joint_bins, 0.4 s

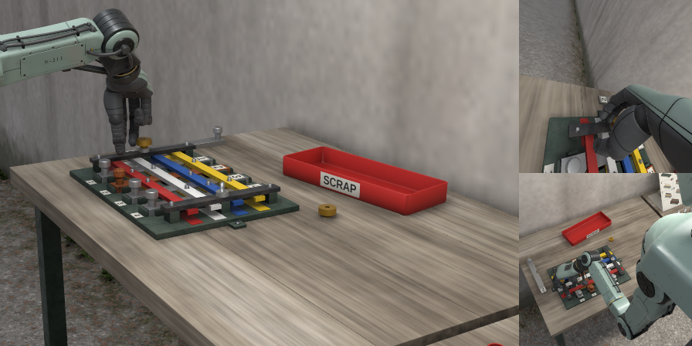R joints 6 1 97 30 -76 -54, 535 67 58, 0 1 -100, 68 73 1, 43, tips 20 26 149, 31 86 150, 10 90 151, -13 49 79. Torso joints 828. Base. Camera -263 -1365 501, 59 75 -30, 78 -62 1

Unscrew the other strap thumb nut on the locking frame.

131 125 133 115 140 155 81 128 128 128 128 128 128 128 126 127 128 128 128 128 128 128 128
